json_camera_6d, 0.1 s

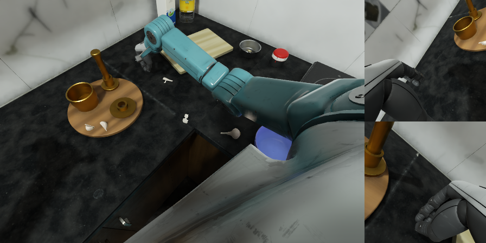R -139 -213 715, 1 54 84, -62 -66 42, 0, tips 14 41 123, 21 53 126, 4 53 125. L -454 125 324, 0 54 84, 43 76 -49, 96, tips 15 12 123, 21 -106 124, 4 -106 125. Base. Head -37 57. Camera 532, 0 -54 -84
{"right": {"position": [-0.139, -0.213, 0.715], "rotation": [-0.783, 0.528, -0.330, -0.622, -0.658, 0.424], "gripper": 0.000, "thumb": [0.014, 0.041, 0.123], "index": [0.021, 0.053, 0.126], "middle": [0.004, 0.053, 0.125]}, "left": {"position": [-0.454, 0.125, 0.324], "rotation": [0.904, -0.358, 0.233, 0.427, 0.763, -0.486], "gripper": 0.096, "thumb": [0.015, 0.012, 0.123], "index": [0.021, -0.106, 0.124], "middle": [0.004, -0.106, 0.125]}, "base": [0.000, 0.000, 0.000], "head": [-0.642, 1.000]}

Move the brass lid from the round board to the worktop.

{"right": {"position": [-0.149, -0.206, 0.677], "rotation": [-0.760, 0.550, -0.345, -0.649, -0.639, 0.412], "gripper": 0.009, "thumb": [0.014, 0.035, 0.124], "index": [0.021, 0.058, 0.126], "middle": [0.004, 0.057, 0.126]}, "left": {"position": [-0.454, 0.125, 0.324], "rotation": [0.904, -0.358, 0.233, 0.427, 0.763, -0.485], "gripper": 0.096, "thumb": [0.015, 0.012, 0.123], "index": [0.021, -0.106, 0.124], "middle": [0.004, -0.106, 0.125]}, "base": [0.000, 0.000, 0.000], "head": [-0.642, 1.000]}
